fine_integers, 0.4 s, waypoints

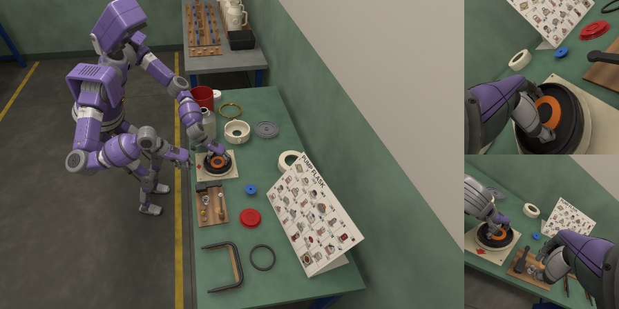R 449 -371 232, 1 0 -100, 98 17 1, 18, tips 15 31 124, 24 63 126, 6 63 125, -10 41 66. L 563 -162 38, 0 0 -100, -100 0 0, 72, tips 16 -2 124, 24 -89 125, 6 -89 125, -10 -44 55. Base. Camera 746 -1066 1122, -8 66 -75, 99 12 0
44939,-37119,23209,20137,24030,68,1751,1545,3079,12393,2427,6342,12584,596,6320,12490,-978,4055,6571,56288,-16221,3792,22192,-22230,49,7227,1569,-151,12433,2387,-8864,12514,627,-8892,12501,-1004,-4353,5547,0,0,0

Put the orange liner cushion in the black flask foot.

44934,-37116,23201,20137,24031,64,1747,1543,3084,12393,2426,6343,12582,595,6320,12487,-976,4055,6579,56267,-16232,3897,22192,-22221,37,7932,1545,176,12400,2390,-9164,12500,613,-9180,12500,-1003,-4361,5549,7,5,-1
